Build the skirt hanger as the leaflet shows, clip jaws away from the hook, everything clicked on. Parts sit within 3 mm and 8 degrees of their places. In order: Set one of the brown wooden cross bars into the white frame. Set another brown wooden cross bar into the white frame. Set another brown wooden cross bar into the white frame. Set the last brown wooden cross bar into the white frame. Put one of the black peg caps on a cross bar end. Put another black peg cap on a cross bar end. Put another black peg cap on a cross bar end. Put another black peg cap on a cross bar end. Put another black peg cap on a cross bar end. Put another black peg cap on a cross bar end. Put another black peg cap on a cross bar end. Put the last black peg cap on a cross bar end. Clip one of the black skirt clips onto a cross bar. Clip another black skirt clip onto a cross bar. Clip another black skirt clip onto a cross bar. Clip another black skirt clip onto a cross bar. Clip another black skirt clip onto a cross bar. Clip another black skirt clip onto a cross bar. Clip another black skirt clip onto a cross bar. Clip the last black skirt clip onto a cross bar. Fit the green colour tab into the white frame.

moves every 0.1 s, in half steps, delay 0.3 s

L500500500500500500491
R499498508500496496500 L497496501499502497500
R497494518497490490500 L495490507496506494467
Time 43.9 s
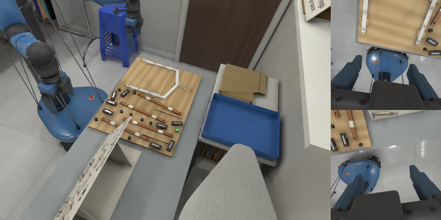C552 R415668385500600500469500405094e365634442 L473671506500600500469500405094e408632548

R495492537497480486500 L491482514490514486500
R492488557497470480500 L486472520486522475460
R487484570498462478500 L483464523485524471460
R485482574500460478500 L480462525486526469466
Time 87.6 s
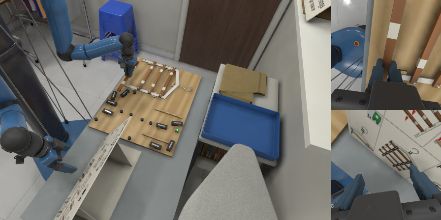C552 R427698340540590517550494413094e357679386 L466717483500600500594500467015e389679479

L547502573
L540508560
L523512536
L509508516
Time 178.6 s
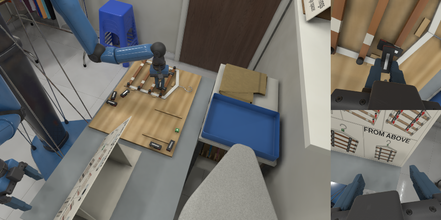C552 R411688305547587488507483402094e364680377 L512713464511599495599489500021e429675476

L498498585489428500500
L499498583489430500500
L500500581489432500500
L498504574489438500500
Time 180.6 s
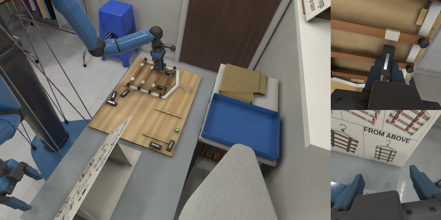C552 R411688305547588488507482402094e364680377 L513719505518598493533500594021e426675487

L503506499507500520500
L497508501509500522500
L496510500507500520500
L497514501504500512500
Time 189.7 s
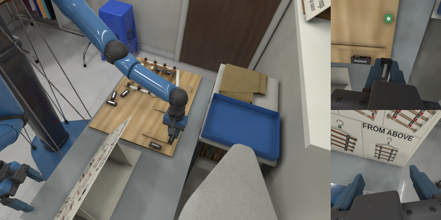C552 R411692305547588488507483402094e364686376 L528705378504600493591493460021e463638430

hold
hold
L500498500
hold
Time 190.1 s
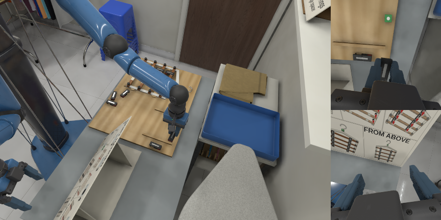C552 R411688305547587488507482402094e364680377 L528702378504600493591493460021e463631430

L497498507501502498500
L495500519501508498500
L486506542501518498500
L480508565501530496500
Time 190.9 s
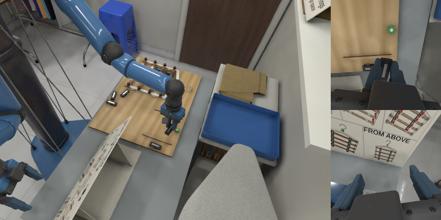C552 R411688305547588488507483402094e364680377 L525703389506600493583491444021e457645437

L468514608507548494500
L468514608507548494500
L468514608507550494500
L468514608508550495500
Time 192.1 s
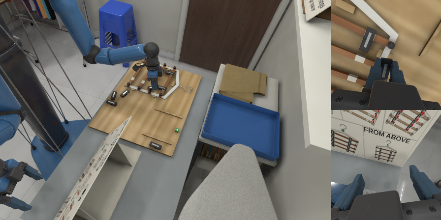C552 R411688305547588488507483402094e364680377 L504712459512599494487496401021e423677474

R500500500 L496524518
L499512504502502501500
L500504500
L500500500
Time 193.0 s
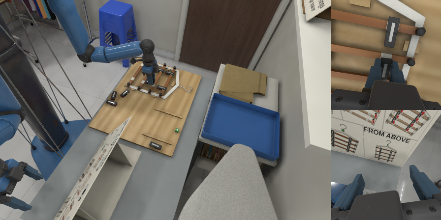C552 R411688305547588488507482402094e364680377 L500718472513599496467500406021e414679478

L508508496
L508506496
L510506497499500502500
L504506500502500511500
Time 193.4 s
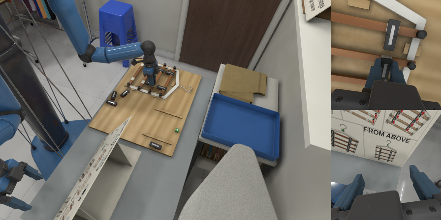C552 R411688305547588488507483402094e364680377 L501719472513599496467500406021e415679478

L502506501507500522500
L497508501508500524500
L496510500507500520500
L496516500505500510500
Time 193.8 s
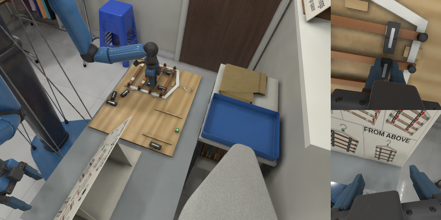C552 R410688305547587488507482402094e364680377 L502721471507600497467500406021e419678478

L496522500
L497522501
hold
hold
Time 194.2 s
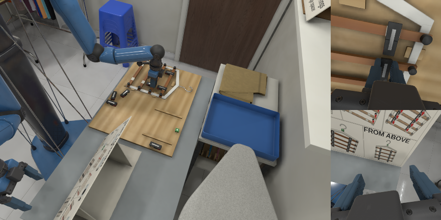C552 R410688305547587488507483402094e364680377 L502722471496600501467500406021e426676477

hold
L496512500
L496502500499500502511
L496500500
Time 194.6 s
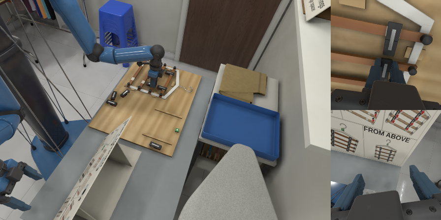C552 R410688305547587488507483402094e364680377 L502722471496600501467500406021e426676477

hold
hold
hold
hold
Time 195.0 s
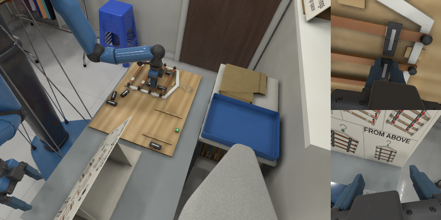C552 R411688305547588488507483402094e364680377 L502722471495600501467499406021e426676477

hold
hold
L501484498
L501468492
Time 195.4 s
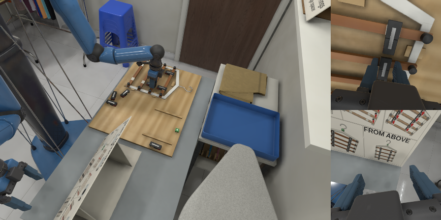C552 R411688305547588488507482402094e364680377 L502722471495600501467499406032e426676477

L502466467
L503474435501502498500
L504488403
L504498380
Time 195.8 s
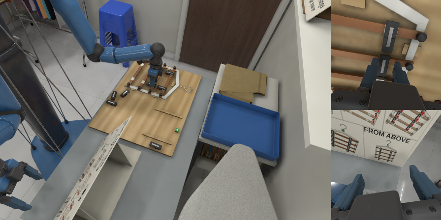C552 R411688305547588488507482402094e364680377 L502718470495600501467499406032e427676477

L505502372499500497500
L505502372497502497500
L505502372
L505502372
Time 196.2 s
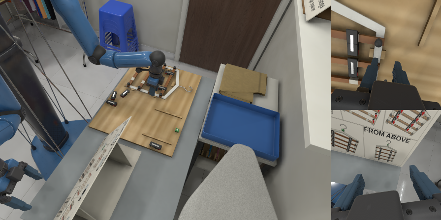C552 R411688305547588488507482402094e364680377 L503716447496600502466500406032e430674471

L506502370499502497500
L506502370497502497500
L506502370
L505502372
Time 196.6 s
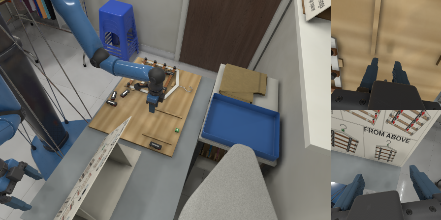C552 R411688305547588488507482402094e364680377 L504716419498600501465500406032e436670459

L505502378499502497500
L505500389497502497500
L504500420
L503500452
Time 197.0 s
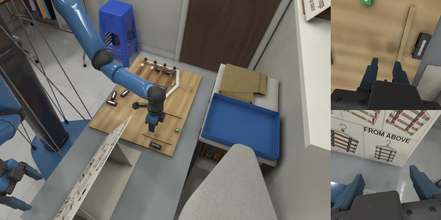C552 R411688305547588488507482402094e364680377 L505717391499600501464500407032e444660443

L502500477
hold
hold
hold
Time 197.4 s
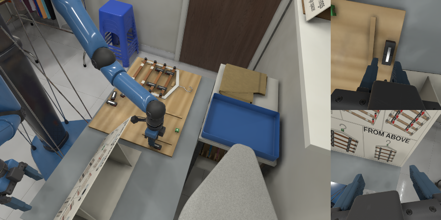C552 R411688305547588488507483402094e364680377 L506717375500600500464500407032e449648431

L500512500
L500526500
L499532502
L501528503501500498500
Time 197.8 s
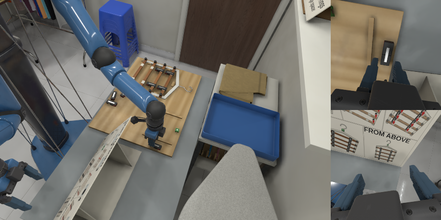C552 R411688305547588488507482402094e364680377 L506717375500600500464500407032e449647430

L502516501
hold
hold
L499500502500500500468
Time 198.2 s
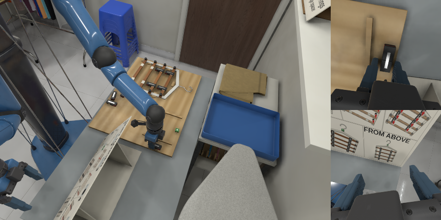C552 R411688305547588488507483402094e364680377 L506724375500600500464500407032e450645429

L499500502
hold
hold
hold
hold
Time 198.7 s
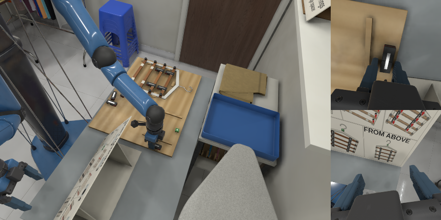C552 R411688305547588488507483402094e364680377 L506724375501600500464500407032e450645429

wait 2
L500484500
L499466502
L498454512500492500500
L496454528500480500500
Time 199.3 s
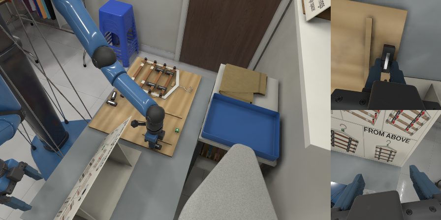C552 R411688305547588488507483402094e364680377 L506724375501600500464500407021e450645429

L497468554498464499500
L495488577499450497500
L494498590499442497500
L493500593499438497500
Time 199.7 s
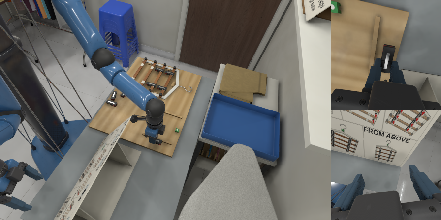C552 R411688305547588488507483402094e364680377 L506715378501600500471500404021e447651433

L492502595496436499500
L492502595496436499500
L494500596496436499500
L494500596496436499500
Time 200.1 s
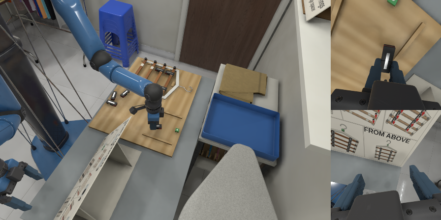C552 R411688305547588488507483402094e364680377 L505713396503600499512498401021e440663446

L492502595496436499500
L493502593496436499500
L493500593496438499500
L493500593494438498500
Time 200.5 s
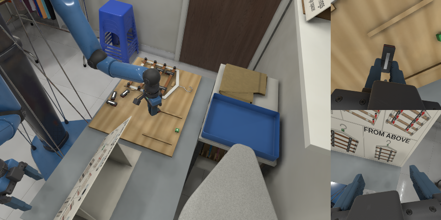C552 R411688305547588488507483402094e364680377 L503713417506600497557494418021e433671459

L493500593494436498500
L493500593494438500500
L493500593494438500500
L493500593494438500500
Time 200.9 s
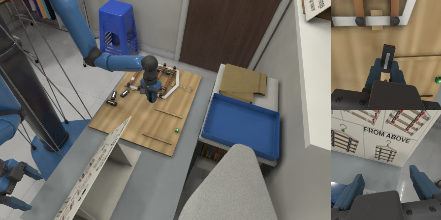C552 R411688305547588488507483402094e364680377 L502713438509600496589491455021e425676469

L495500594494438498500
L493500593494438500500
L493500593492438499500
L495500594492438499500
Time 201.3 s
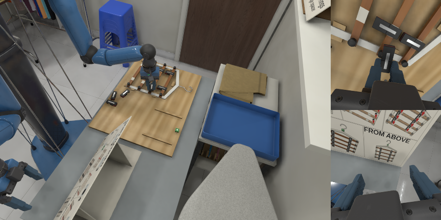C552 R411688305547587488507483402094e364680377 L500713459511599495599489502021e418678476

L495500594492438499500
L493500593491438501500
L493500593489438500500
L493500592489438500500
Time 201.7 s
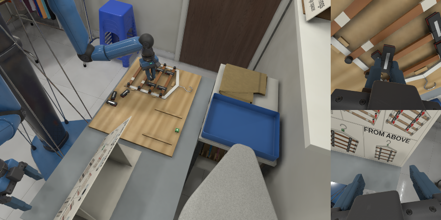C552 R411688305547587488507483402094e364680377 L499714480514599495587490548021e414679480

L493504583491444501500
L493510570494454500500
L496518544496472500500
L500520517500488500500
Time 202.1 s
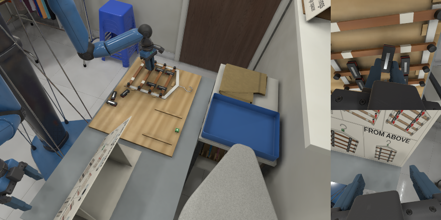C552 R411688305547587488507483402094e364680377 L497714500517598493555497584021e414679483

L500514504
L500504500500500500500
hold
hold
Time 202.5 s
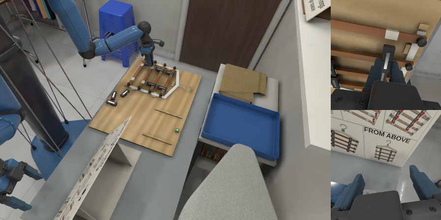C552 R411688305547588488507482402094e364680377 L496718511518598494533500594021e413679485

L502504501
L506508500
L507508498
L508506496
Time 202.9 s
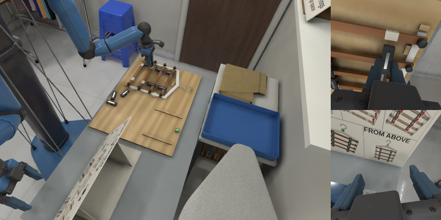C552 R411688305547588488507482402094e364680377 L496718511518598494533500594021e414679485

L510506497
L510506497
L505508498505500510500
L502508501509500522500
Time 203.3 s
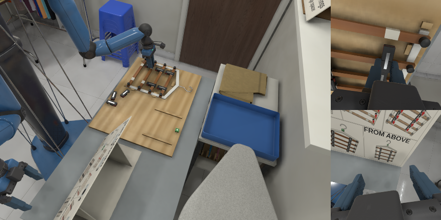C552 R411688305547588488507483402094e364680377 L498720510518598494533500594021e414679485

L497508501508500524500
L496510500506500519500
L496516500505500510500
L496522500
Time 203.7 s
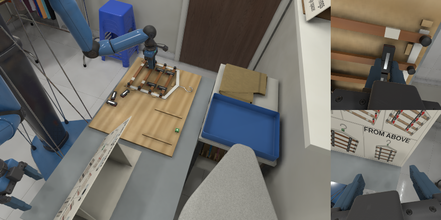C552 R410688305547587488507482402094e364680377 L499721510507600498533500594021e419678486

L497522501499500502500
L496522500
hold
hold
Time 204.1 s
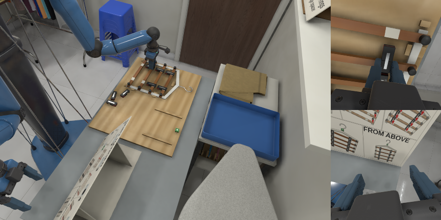C552 R410688305547587488507483402094e364680377 L499722510501600501533499594021e423677487

L496512500
L496502500499500502511
hold
L497500501
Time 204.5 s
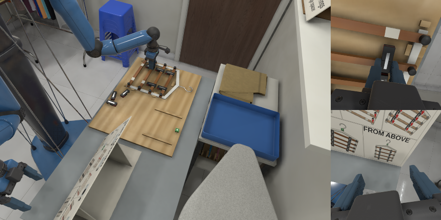C552 R410688305547587488507483402094e364680377 L499722510501600501533499594021e423677487

hold
hold
L500500500
hold
